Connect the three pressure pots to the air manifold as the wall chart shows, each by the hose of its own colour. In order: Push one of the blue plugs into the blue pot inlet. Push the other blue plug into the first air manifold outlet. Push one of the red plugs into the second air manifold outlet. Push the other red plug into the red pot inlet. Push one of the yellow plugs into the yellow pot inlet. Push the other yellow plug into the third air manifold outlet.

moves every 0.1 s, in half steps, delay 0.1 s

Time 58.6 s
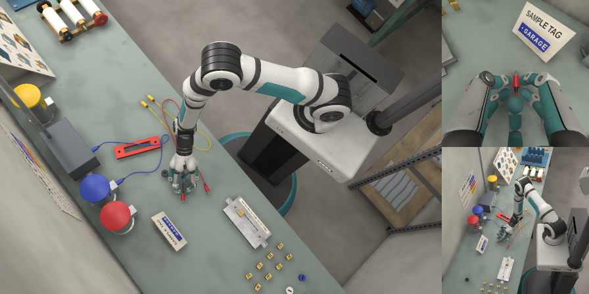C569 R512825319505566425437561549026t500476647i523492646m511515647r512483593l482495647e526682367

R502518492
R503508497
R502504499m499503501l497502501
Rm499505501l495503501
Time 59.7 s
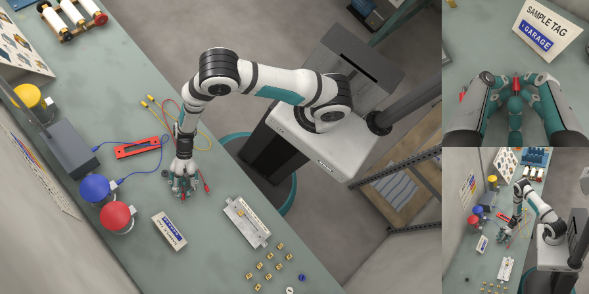C569 R512827318505565424437561549026t500476647i523492646m510514646r512483593l483495646e525686365

hold
Rm496495496l506502497
Rm495496497l504504498
Rm494496497l505505498
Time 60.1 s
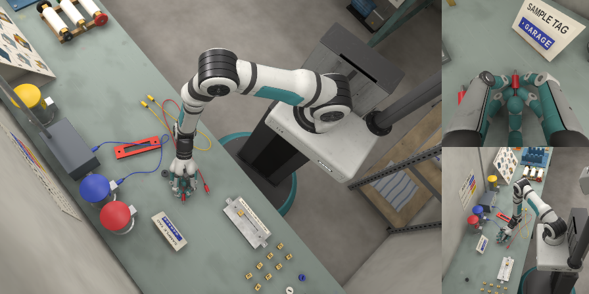C569 R512828318505566425438561549021t500476647i523492646m507507644r512483593l491495644e525686365

Rm494495497l506504497
hold
hold
hold
R502490501
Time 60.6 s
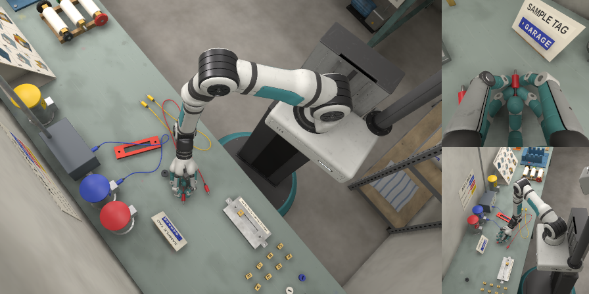C569 R512828318505566425438561549021t500476647i523492646m507507645r512483593l491495645e525686365

R502478501
R502468501
R504464501
R504468501
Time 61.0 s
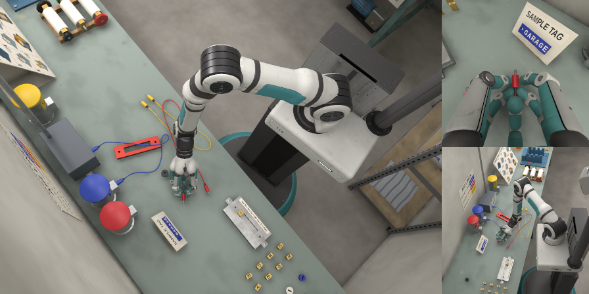C569 R512823318504566425437560549021t500476647i523492646m507507645r512483593l491495645e526682365

R502476501
R502486501
hold
hold
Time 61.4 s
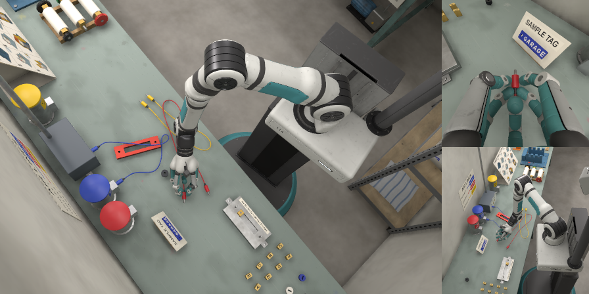C569 R512819318505566425438561549021t500476647i523492646m507507645r512483593l491495645e527678365

R501486504498502499500
R501468511498504499500
R500442521500508500500
R501420527500512500500
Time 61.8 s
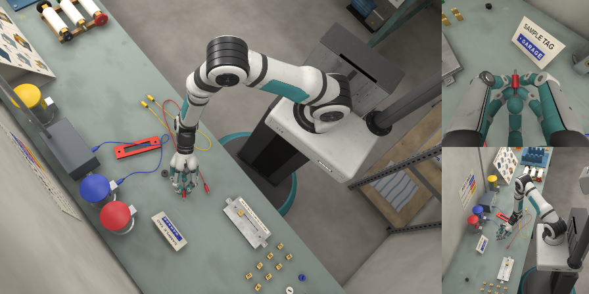C569 R512815319503565424439561550021t500476647i523492646m507507645r512483593l491495645e529675366

R499404533500514500500
R500400535500514500500
R498398535500514500500
R496398536500516500500
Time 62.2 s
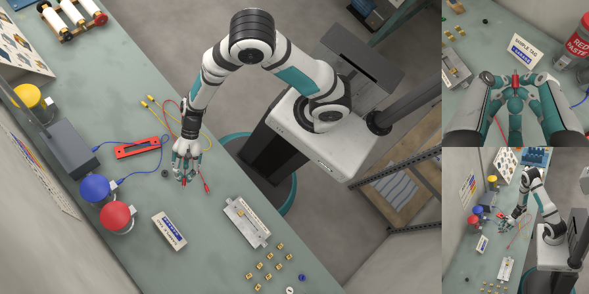C569 R511794327495566425445561557021t500476647i523492646m507507645r512483593l491495645e539656371

R490402543498518499500
R484408549498518499500
R472416556500520500500
R460426561500522500500
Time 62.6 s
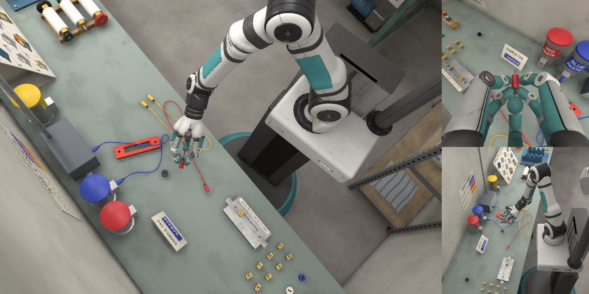C569 R507773337484565426453561564021t500476647i523492646m507507645r512483593l491495645e556640376

R447446568500524500500
R437464574500526500500
R429482573500526500500
R425498572500524500500
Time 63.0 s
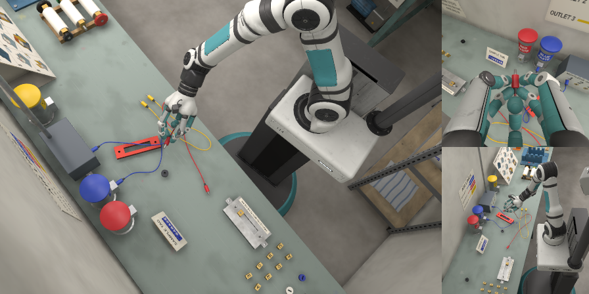C569 R494762353470566430466561572021t500476647i523492646m507507645r512483593l491495645e565634380

R424512570500524500500
R425520568500524500500
R423526566500522500500
R424532564499522502500
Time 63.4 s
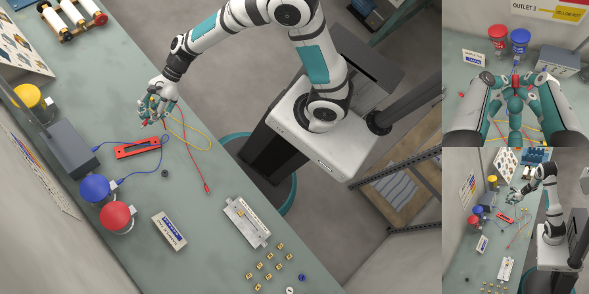C569 R477765368459566436480562576021t500476647i523492646m507507645r512483593l491495645e559640386

R424540555501522502500
R424548547502522501500
R428560534502520501500
R431572522502518501500
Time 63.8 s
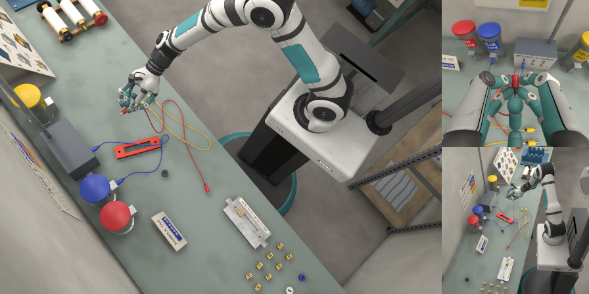C569 R459775380450565444492562578021t500476647i523492646m507507645r512483593l491495645e549650392

R438582505501514502500
R446588493499510502500
R453594482500508500500
R457594475502508501500
